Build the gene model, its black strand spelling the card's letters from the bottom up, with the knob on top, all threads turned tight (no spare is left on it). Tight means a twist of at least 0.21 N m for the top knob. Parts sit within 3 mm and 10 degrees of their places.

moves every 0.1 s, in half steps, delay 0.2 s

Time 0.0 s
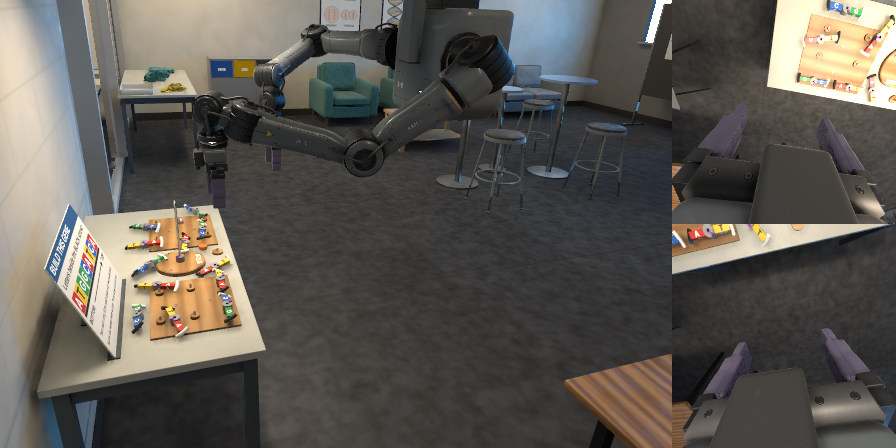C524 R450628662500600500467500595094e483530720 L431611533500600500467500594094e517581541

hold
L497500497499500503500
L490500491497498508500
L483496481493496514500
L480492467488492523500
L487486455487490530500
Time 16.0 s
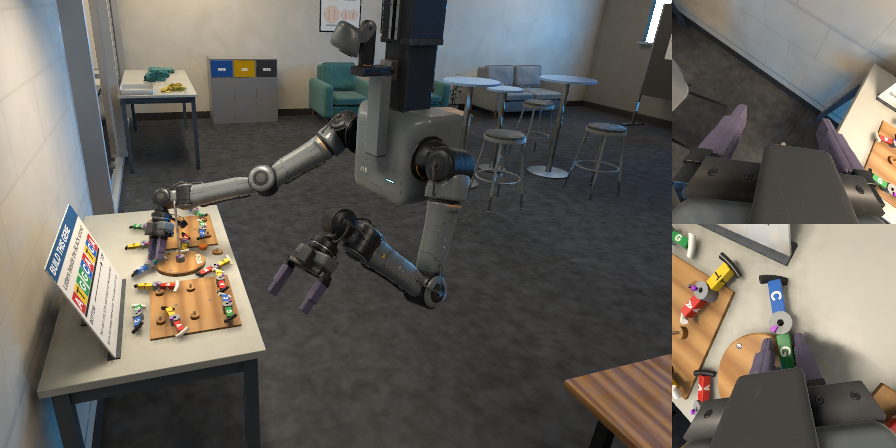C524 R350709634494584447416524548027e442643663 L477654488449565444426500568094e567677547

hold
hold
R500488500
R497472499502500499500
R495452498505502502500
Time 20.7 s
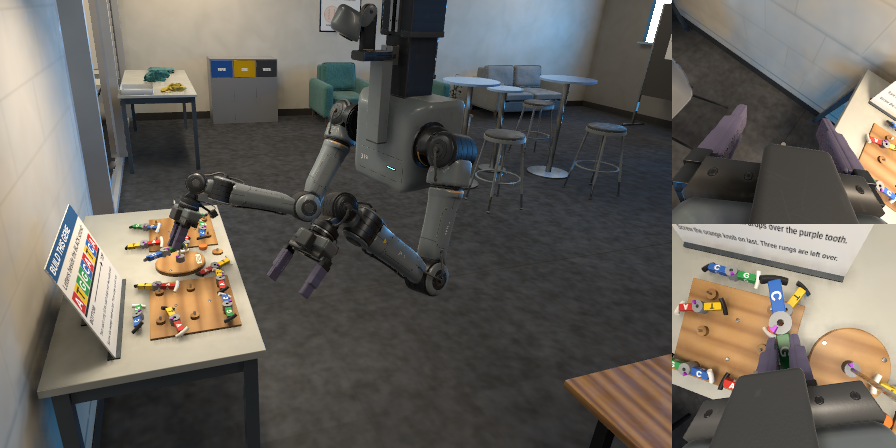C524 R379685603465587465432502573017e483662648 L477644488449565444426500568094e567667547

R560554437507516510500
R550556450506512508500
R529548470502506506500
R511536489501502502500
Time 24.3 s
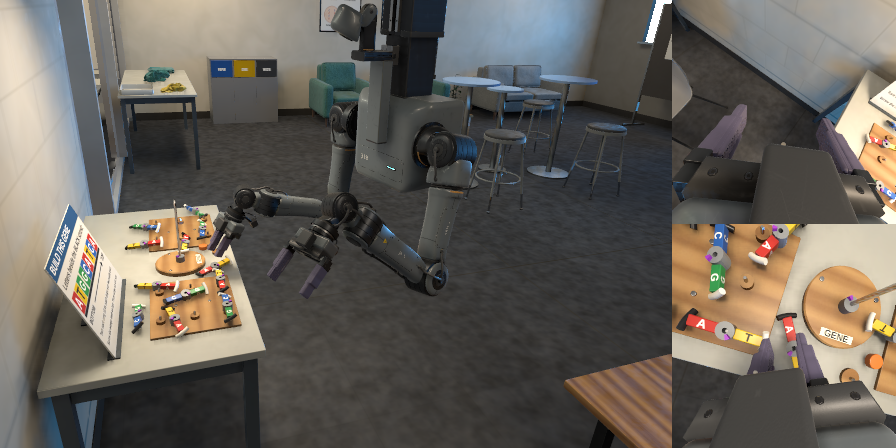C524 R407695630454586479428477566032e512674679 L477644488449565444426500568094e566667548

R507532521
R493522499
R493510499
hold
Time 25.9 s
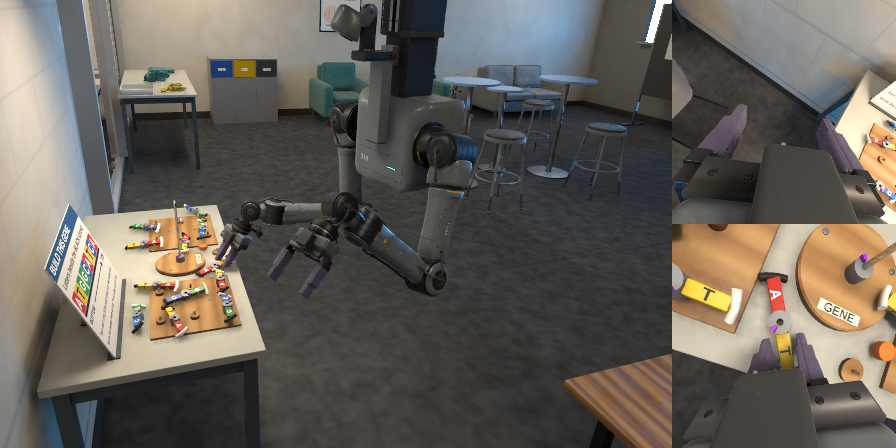C524 R406711637453586481426473561032e518673672 L477644488449565444426500568094e567667547

hold
R500500500500500500468
hold
hold
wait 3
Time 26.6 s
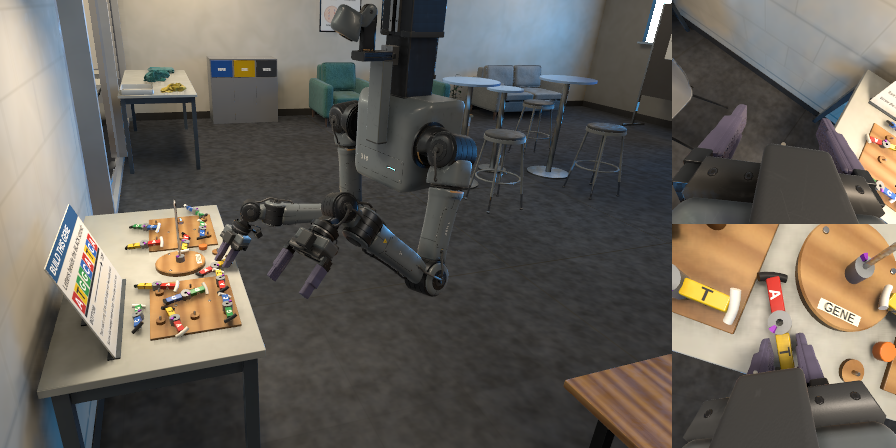C524 R406712637453586481426473561026e518673672 L477644488449565444426500568094e567667548

hold
hold
R500484500
R500464500
R498438501
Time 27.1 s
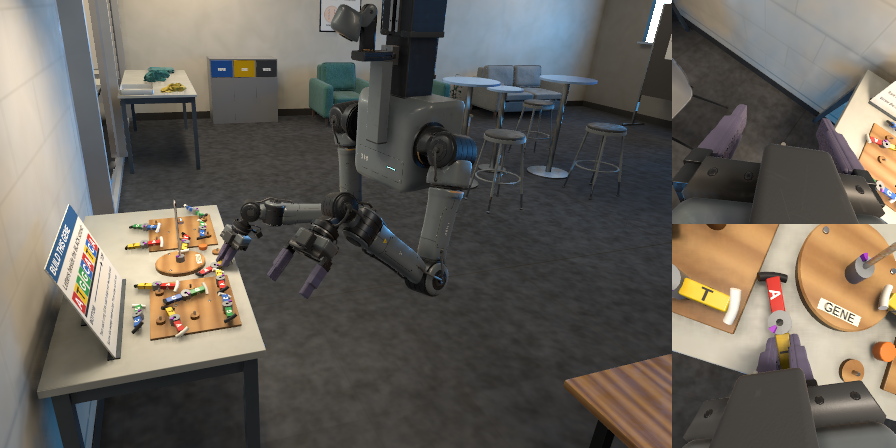C524 R406711637453586481426473561017e518673672 L477644488449565444426500568094e566667547

R500416500
R500408500
R500416500
R499438498
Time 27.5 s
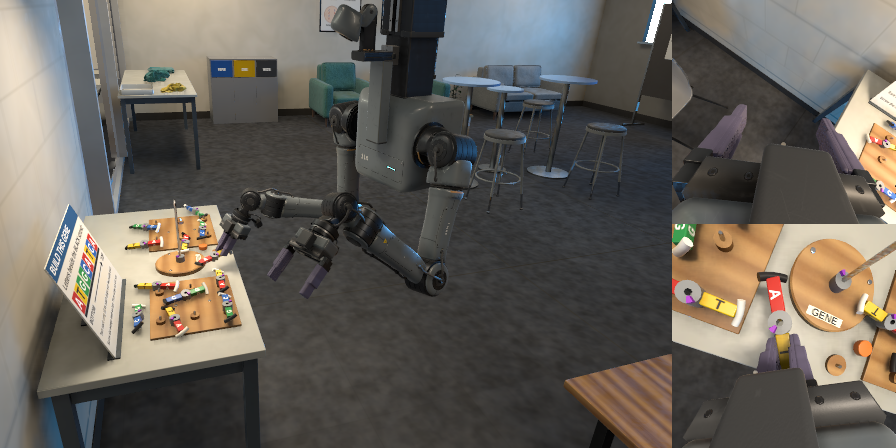C524 R406696637453586481426473561017e512674679 L477644488449565444426500568094e566667548

R499462498
R500482500
hold
hold
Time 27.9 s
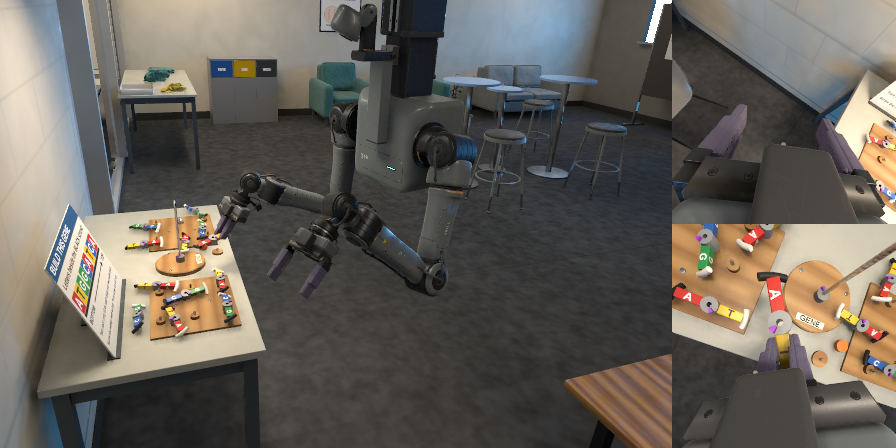C524 R406684637453586481426473561017e506673682 L477644488449565444426500568094e566667547

hold
B500503499
B501510496
B503520491
B504531487
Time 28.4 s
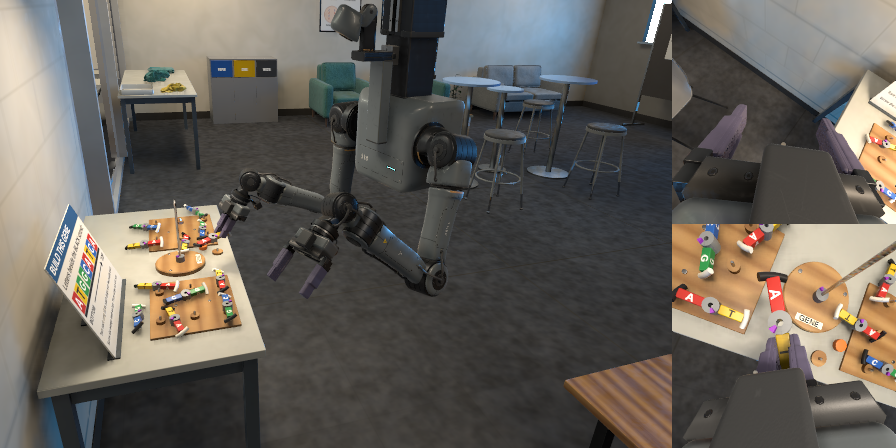C524 R406684637453586481426473561017e507673681 L477644488449565444426500568094e567667547

B505540484
B507548480
B508555477
B508560475
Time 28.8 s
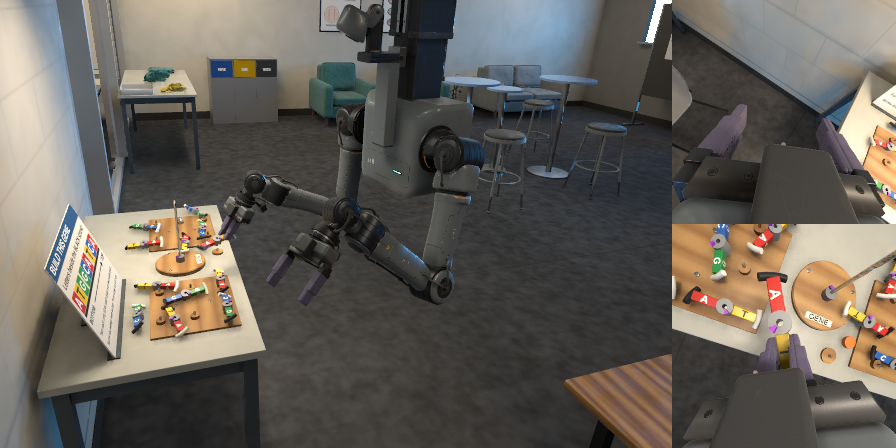C524 R412684631452586483428473564017e514673672 L477644480447565446429500570094e569667535

B509563474
B510564474
B510564473
B509563474
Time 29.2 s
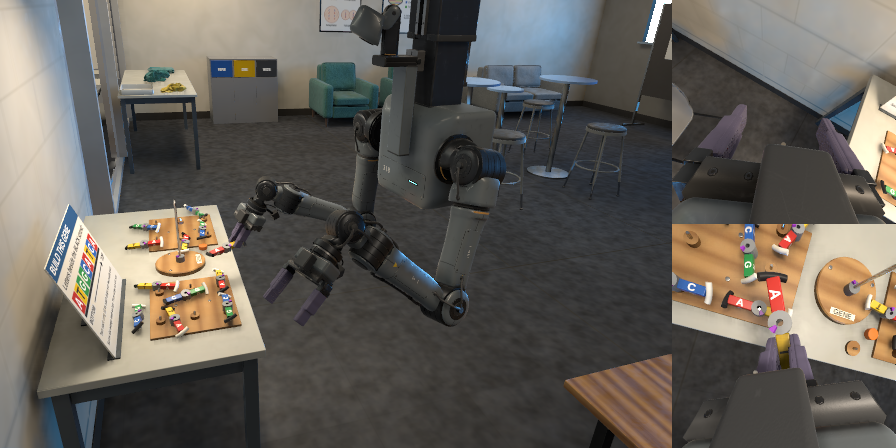C524 R423684617451586486433473569017e528673651 L477644462443565450434500575094e572667510

B508559475
B507554478
B507547481
B506539484
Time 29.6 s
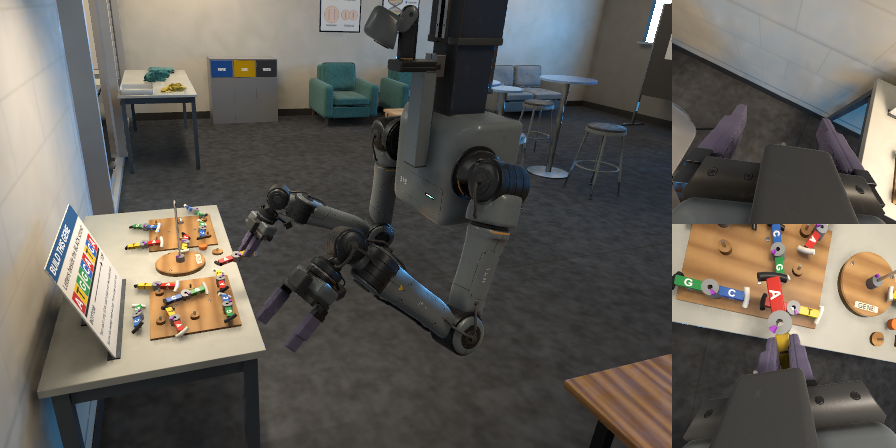C524 R435684600450586491440473575017e543673622 L474644440439565455441500581094e574667478

B504530487
B502520491
B501509496
hold
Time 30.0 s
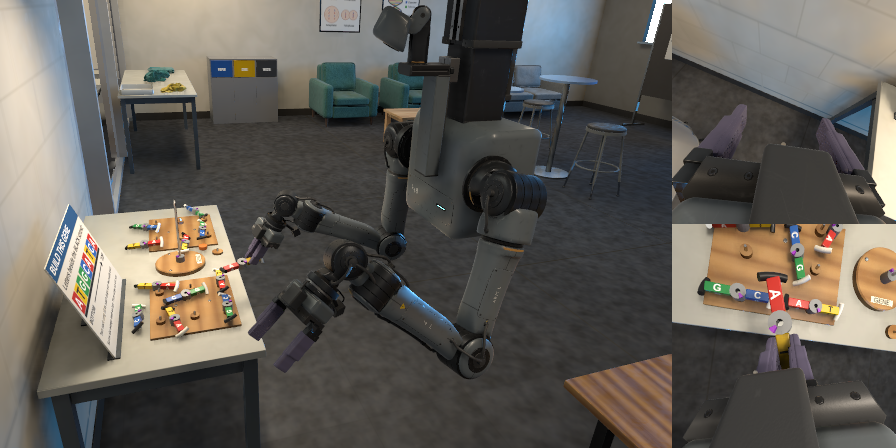C524 R440684591450586493443473578017e549673610 L472643430437565458445500584094e574667465

hold
hold
hold
hold
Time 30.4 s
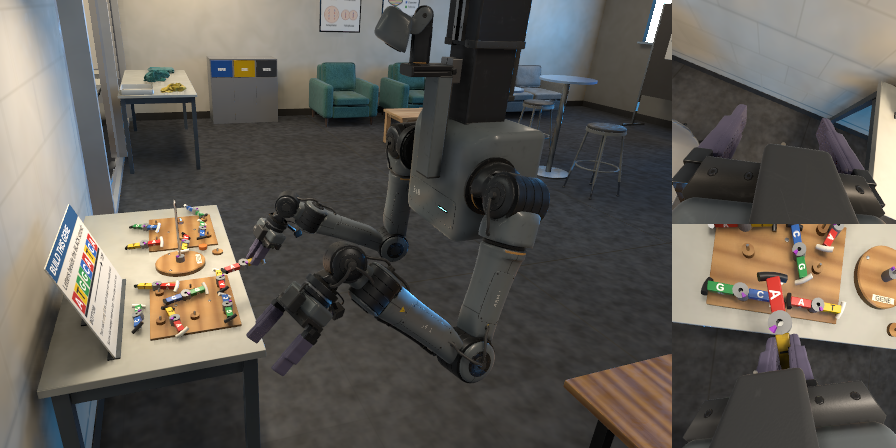C524 R440684591450586493444473578017e549673610 L472644430437565459445500584094e574667465

hold
hold
R500506500e500506500 L500506500e500506500
R500522500e500522500 L500522500e500522500
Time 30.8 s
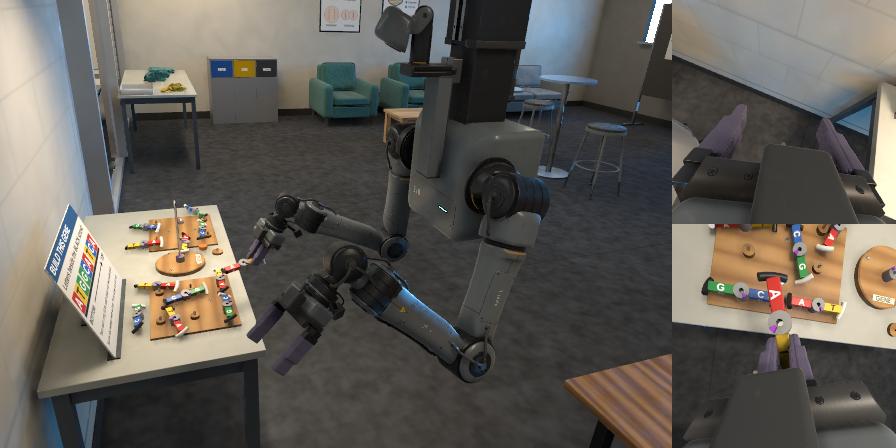C524 R441684591450586493443473578017e549673610 L472644429437565459445500584094e574667465

R500536500e500536500 L500536500e500536500
R500540500e500542500 L500540500e500542500
R500534500e498538501 L500534500e498536501
R500520500e498524501 L500520500e498524501
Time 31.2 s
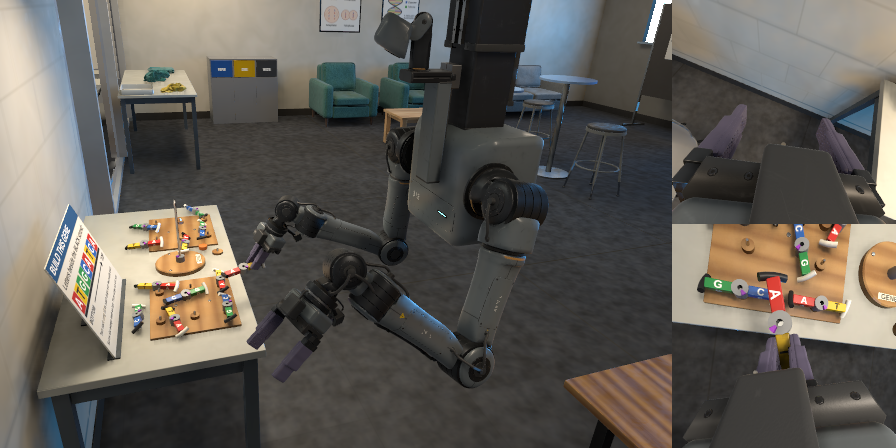C524 R441690591450586493443473578017e549680610 L472649429437565459445500584094e574674464

hold
hold
hold
hold
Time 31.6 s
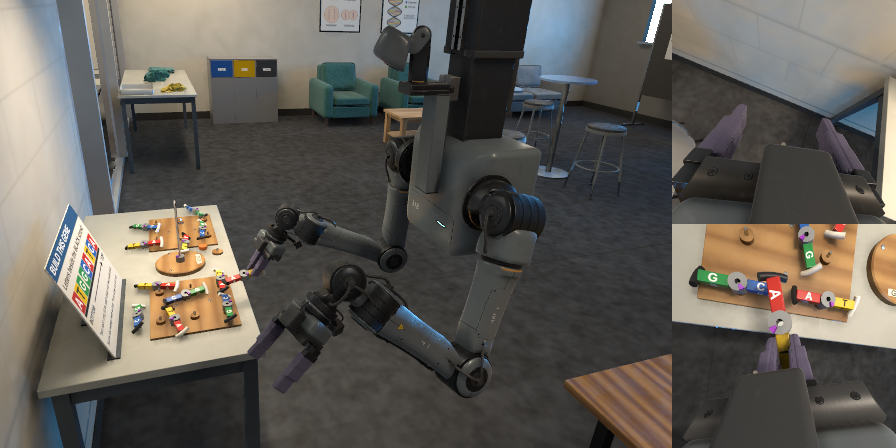C524 R441693591450586493444473578017e549683610 L472653429437565459445500584094e573677465

hold
R484490504497504499500
R466476512497510499500
R440458523495516498500
R420442536494520496500
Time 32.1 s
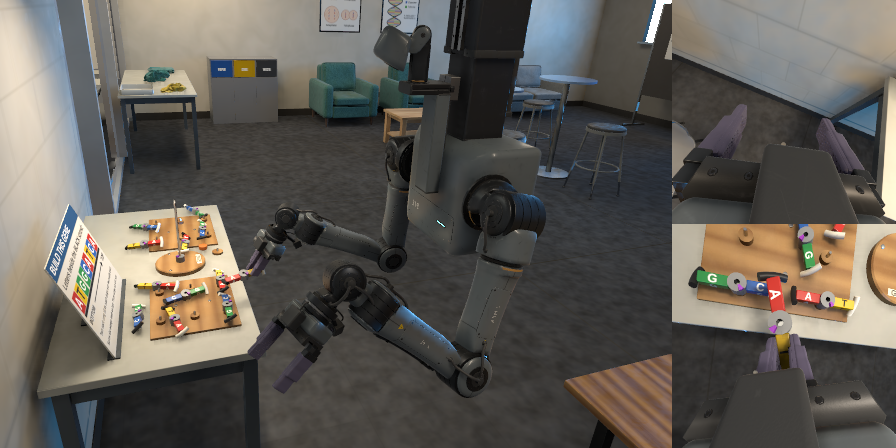C524 R439692592450586493445474580017e544683610 L472653429437565459445500584094e574677465

R408432544492524497500
R403428548493526499500
R406428549493526499500
R406428551493526499500
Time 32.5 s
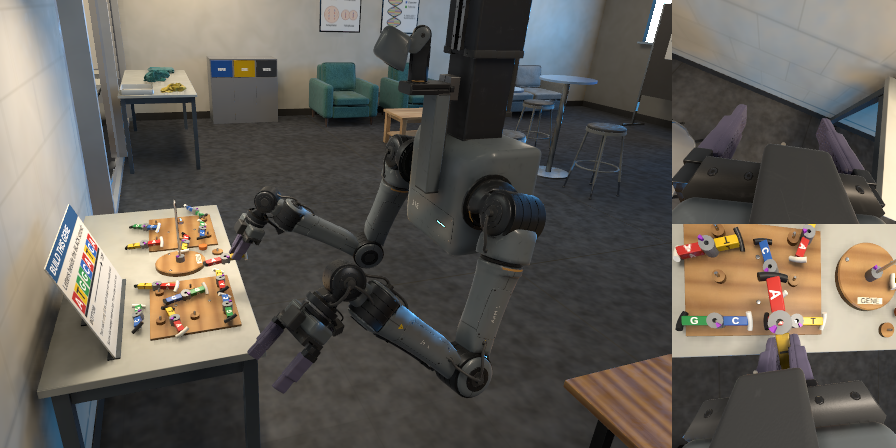C524 R420679600451587497458480589017e520676610 L472653429437565459445500584094e574677464

R408428554493530499500
R409428556493532499500
R413428561491534499500
R417428566489538500500
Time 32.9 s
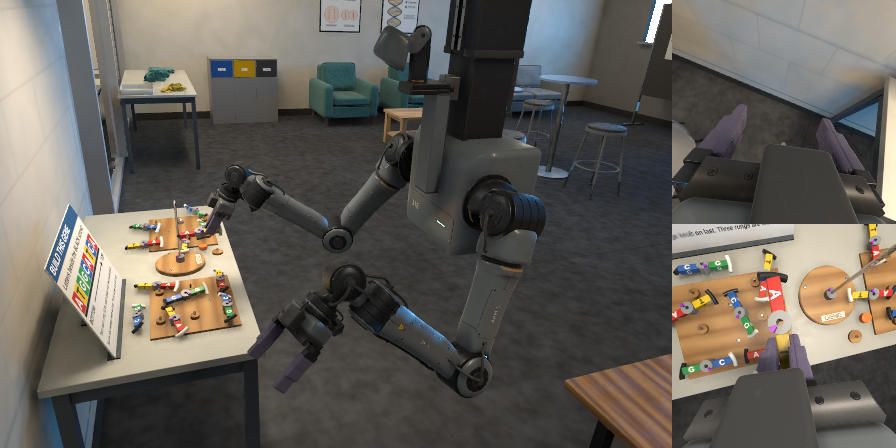C524 R400664611453588503479485597017e498662613 L472653429437565459445500584094e574677464

R423428574489544500500
R430434580490546502500
R450464576491546504500
R472496562491542504500
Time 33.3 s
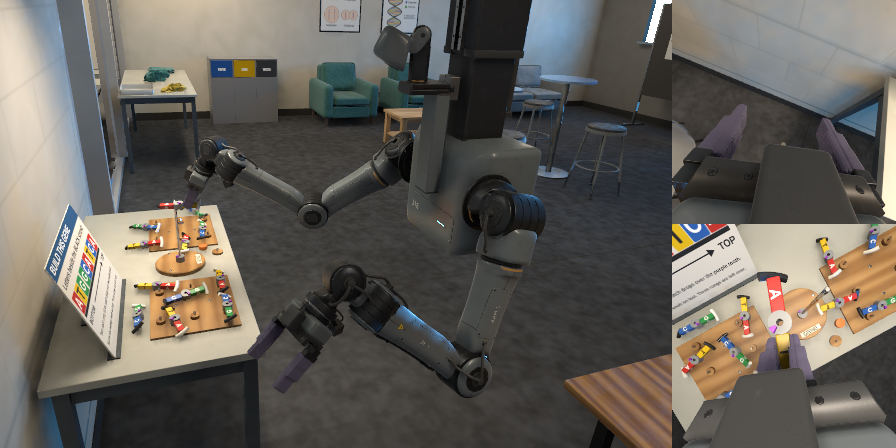C524 R382648626456589510509494599017e481641617 L472653429437565459445500584094e574677464

R489522535494526502500
R498532510498510501500
R502522499
hold
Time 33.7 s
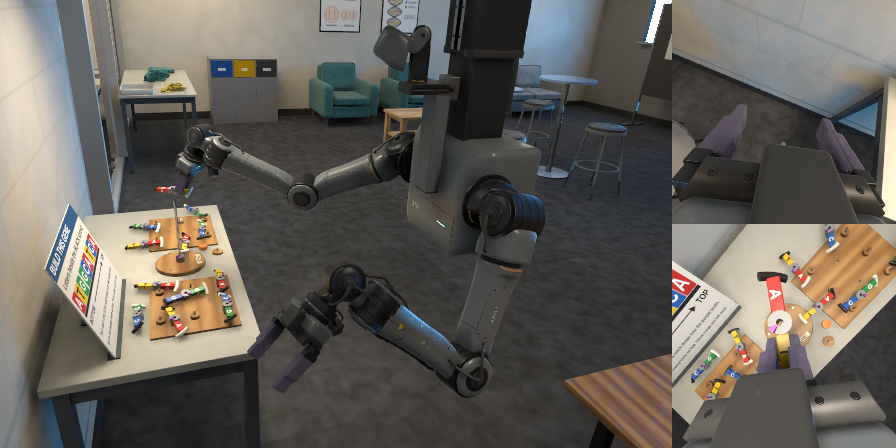C524 R376647638458589515534500594017e479636619 L472653429437565459445500584094e574677465

hold
hold
R499502498
R499506498
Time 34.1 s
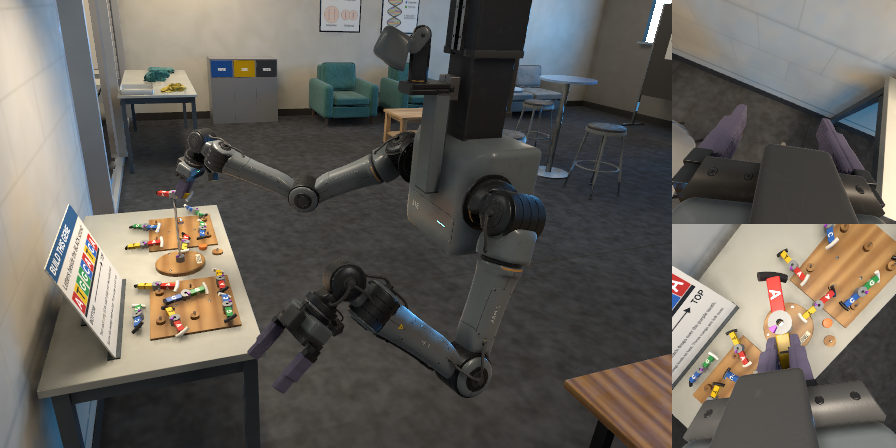C524 R376649638458589516534500594017e479637619 L472653429437565459445500584094e574677465

R500508500
R501510502
R500510500501500502500
R500510500
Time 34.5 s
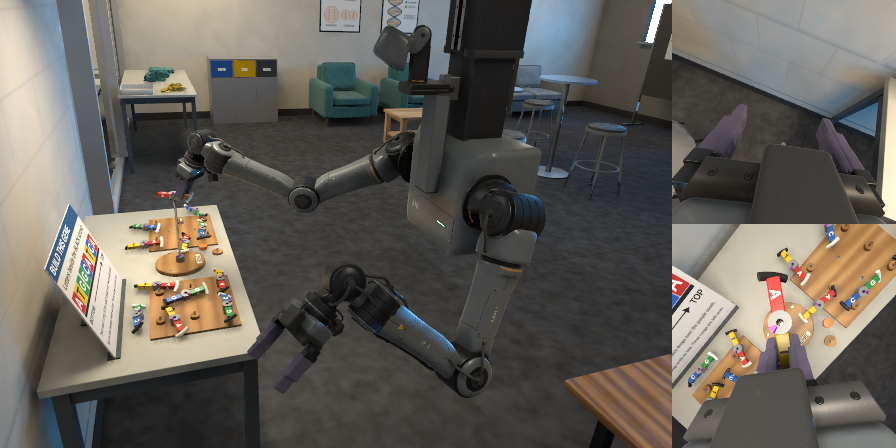C524 R376650637458589516534500594017e480637619 L472653429437565459445500584094e574677465

R500510500
R500512500
R500512500
R500510500501500502500
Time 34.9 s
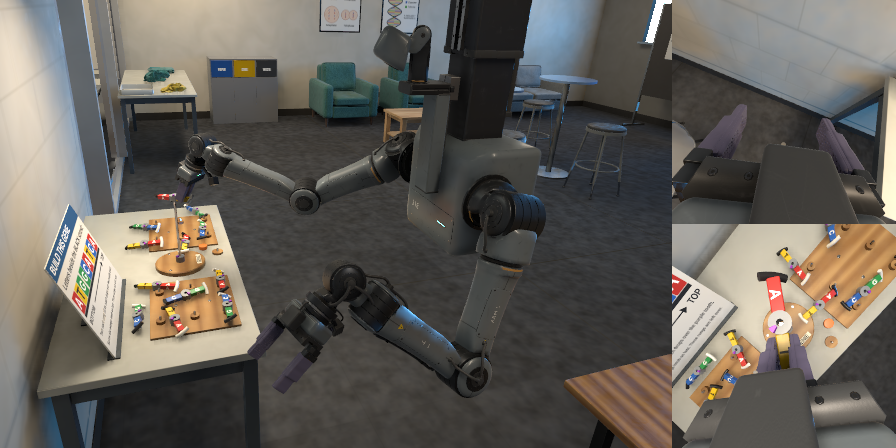C524 R376652637457589516534500594017e480639619 L472653429437565459445500584094e574677465

R500510500502500504500
R500510500
R500506500501500502500
hold
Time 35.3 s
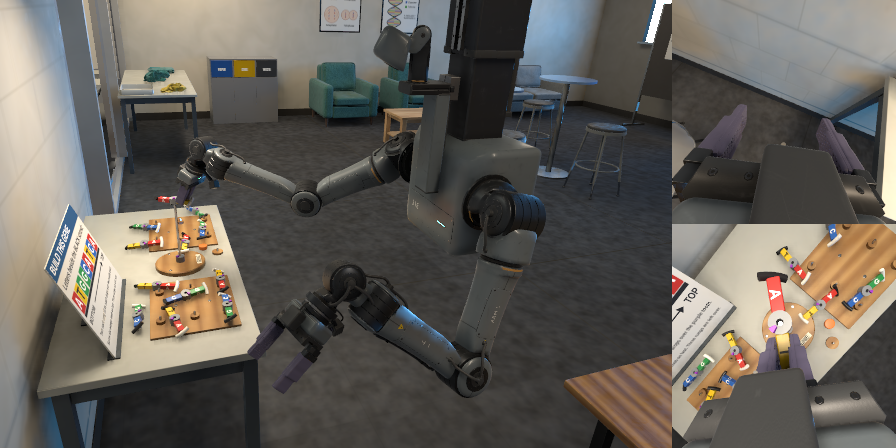C524 R376655637456588516534500594017e481641618 L472653429437565459445500584094e574677465

hold
R500516500502504506500
R499536498504508509500
R499560498502510506500
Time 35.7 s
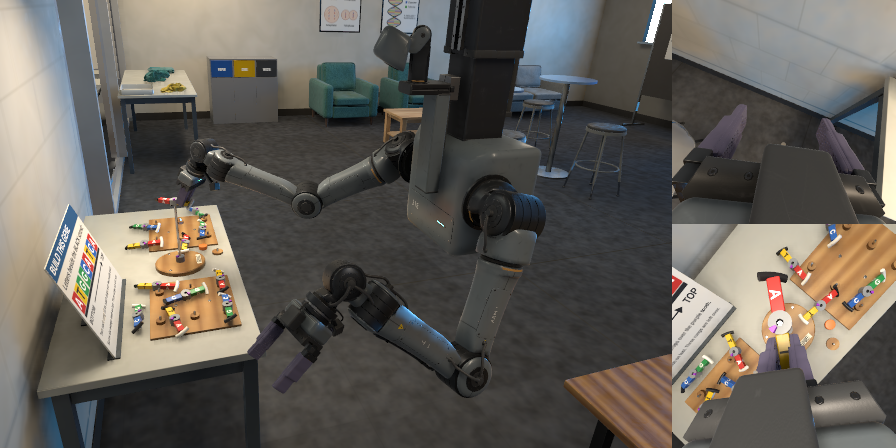C524 R376656637455588517534500594017e482642618 L472653429437565459445500584094e574677465

R498572496501514502500
R498578496501516502500
R498578496501514502500
R499580498500514500500
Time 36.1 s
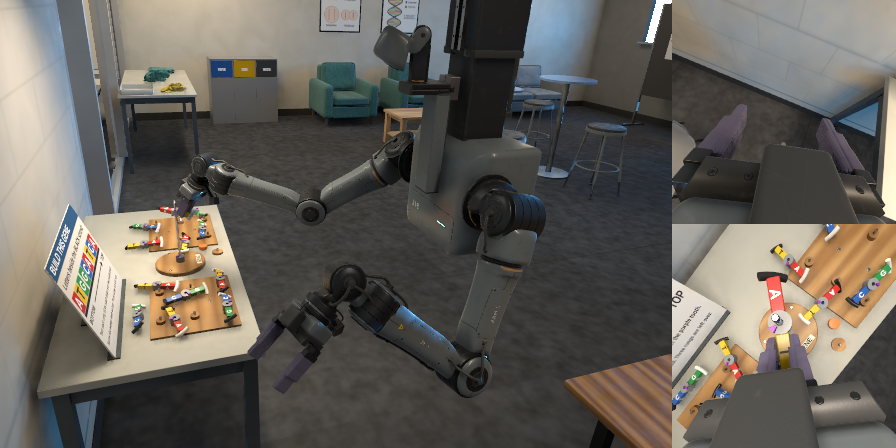C524 R376670637454586523543499590017e486648615 L472653429437565459445500584094e574677465

R498578496500516500500
R497576497500516500500
R499576498500514500500
R499566498500508500500
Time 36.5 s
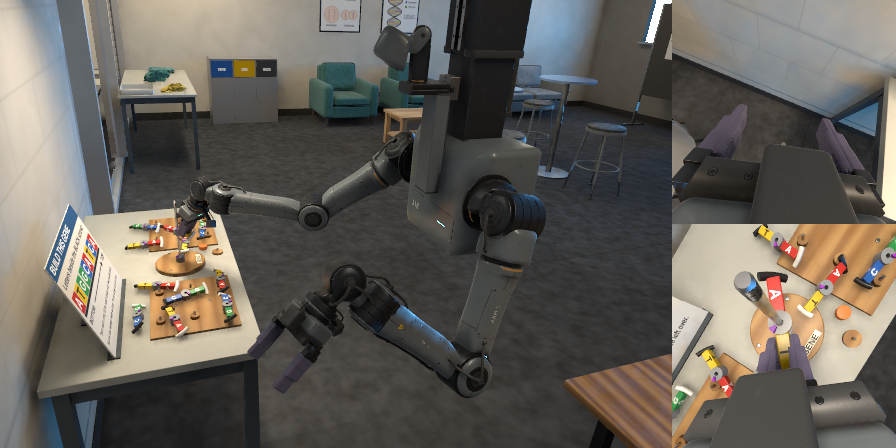C524 R376685636456586527552500586017e487650613 L472653429437565459445500584094e574677464

R500554500
R500536500
R500522500
R500512500
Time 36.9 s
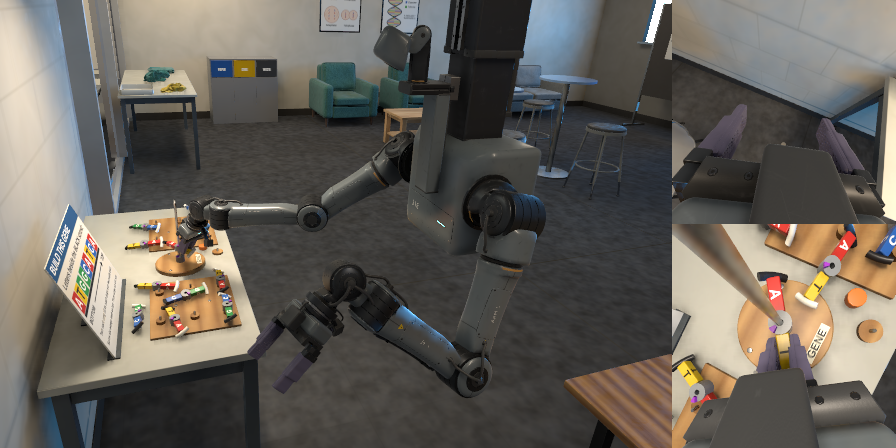C524 R375701636458586530557499582017e486649610 L472653429437565459445500584094e574677465

R498508501
hold
R500500500
hold
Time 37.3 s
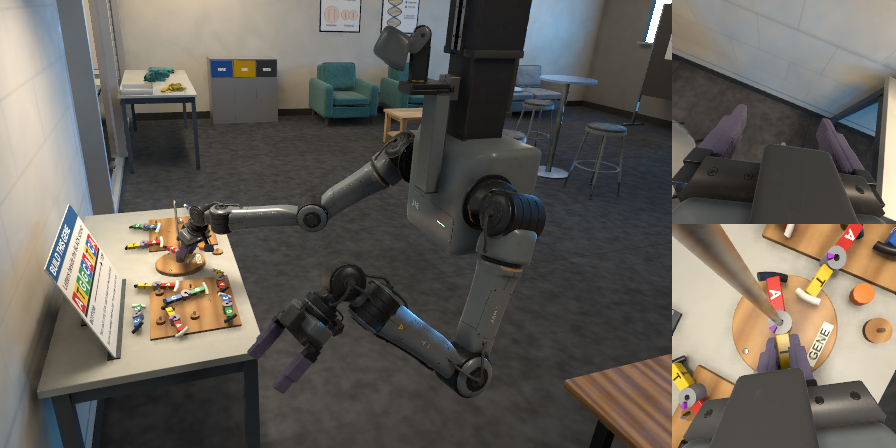C524 R375704636458586530557500582017e486649609 L472653429437565459445500584094e574677465

hold
R500500500500500500510
hold
hold
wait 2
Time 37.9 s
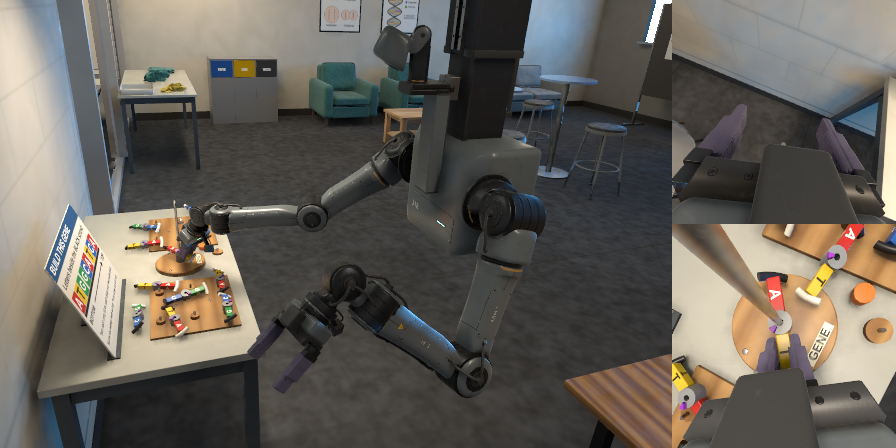C524 R375704636458586530557500582027e486649609 L472653429437565459445500584094e574677465

hold
R505490496
R511474491
R520460465499492498500
R525450426498476494500
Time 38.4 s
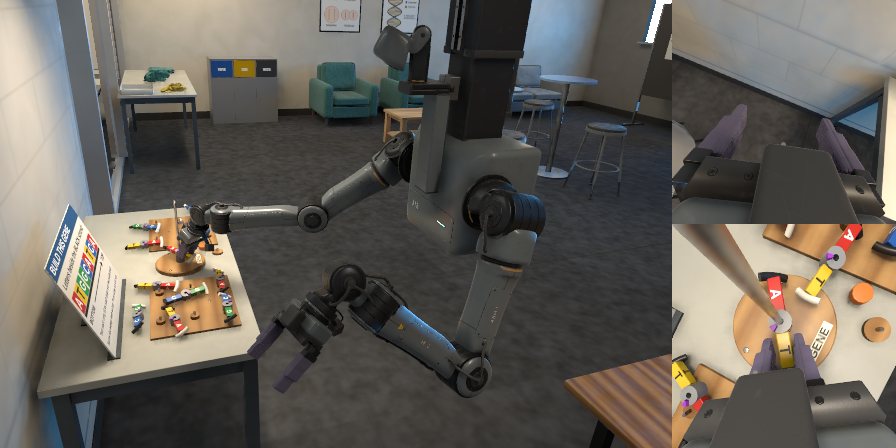C524 R377701635458586530557500582027e487651609 L472653429437565459445500584094e574677465

R521458391497460493500
R510478365495448493500
R499500361496446495500
R489518378497450497500
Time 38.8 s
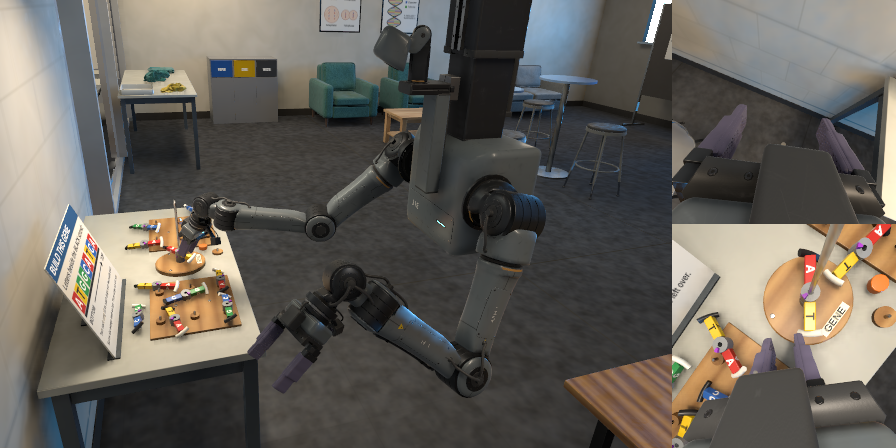C524 R381693613455588515532500595027e493657605 L472653429437565459445500584094e574677465

R484528416496462500500
R482532462498482501500
R486526493
R492512501
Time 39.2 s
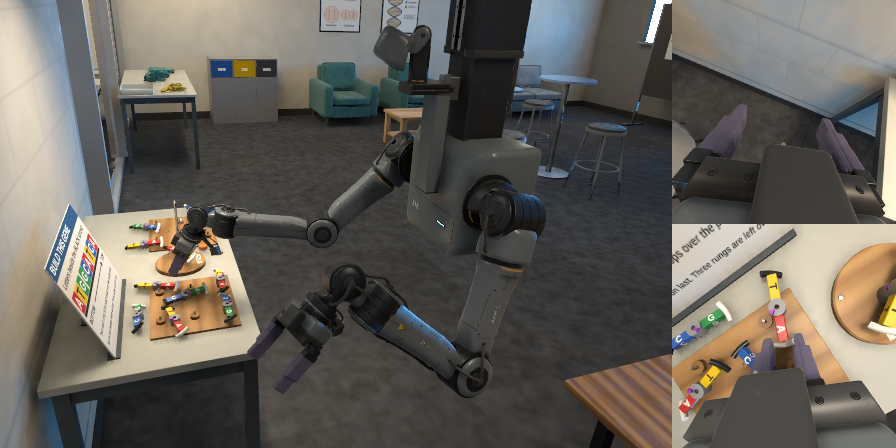C524 R378698594454589501506501600027e493656596 L472653429437565459445500584094e574677464

R498504501498500501500
hold
hold
R492516501
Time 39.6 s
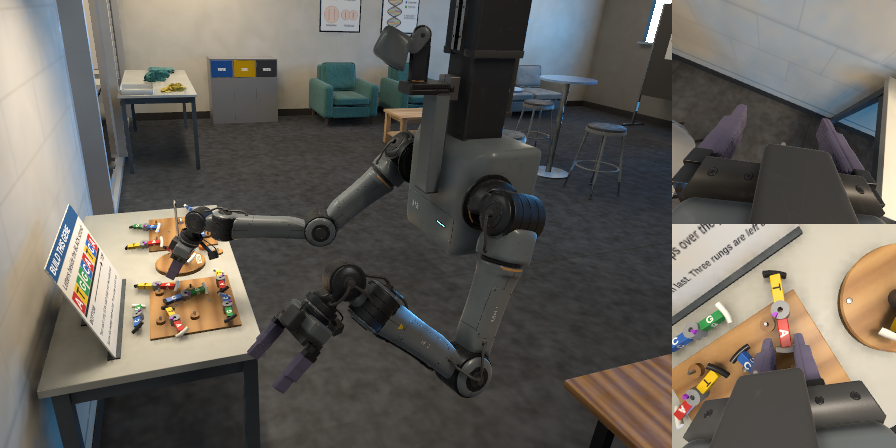C524 R377700594453588501505502600027e492656596 L472653429437565459445500584094e574677465

R483534501
R480536500
R483532501
R487524501
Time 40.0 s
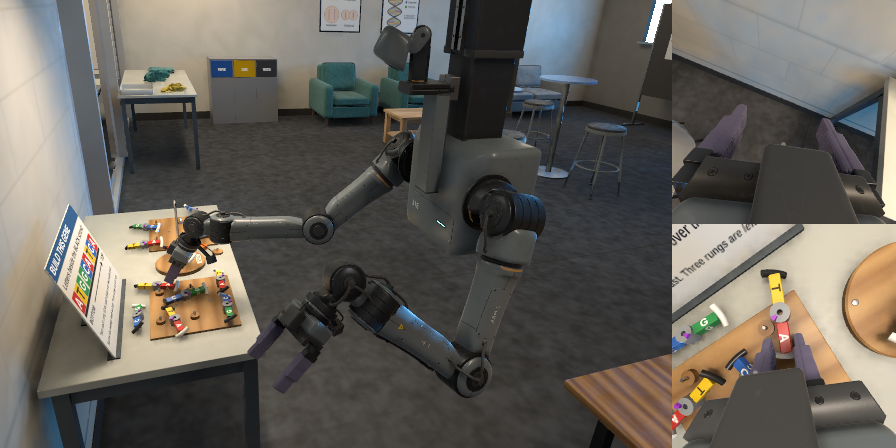C524 R375705594454589501505502600027e491654596 L472653429437565459445500584094e574677465

R492516501
R496508500
R497504499
hold
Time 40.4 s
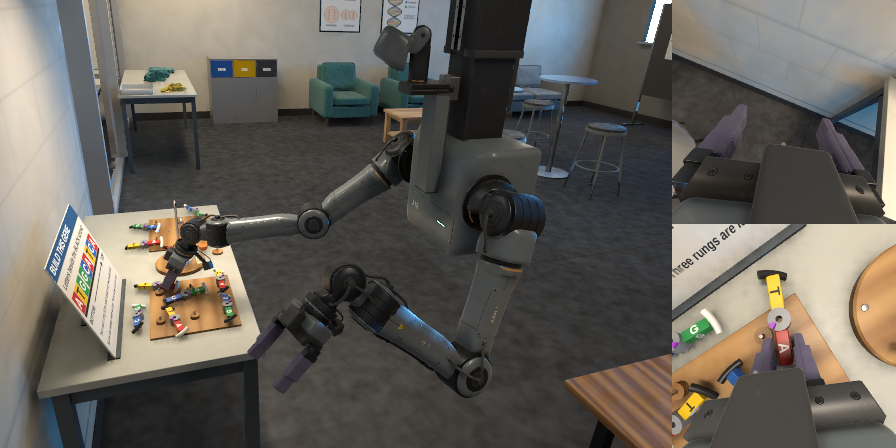C524 R372710594453588501506502600027e487649596 L472653429437565459445500584094e574677465

R500500500
R500500500502500499473
hold
hold
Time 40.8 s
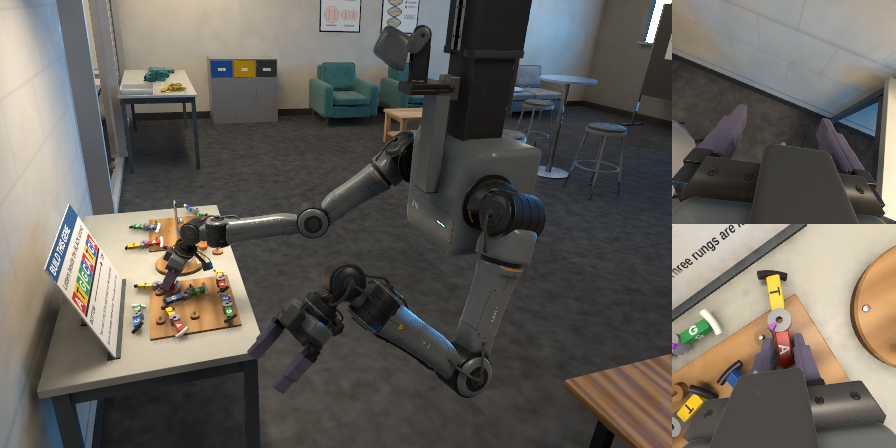C524 R372710594453588501506502600027e487649596 L472653429437565459445500584094e574677465

hold
hold
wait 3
R500482500
R501460502
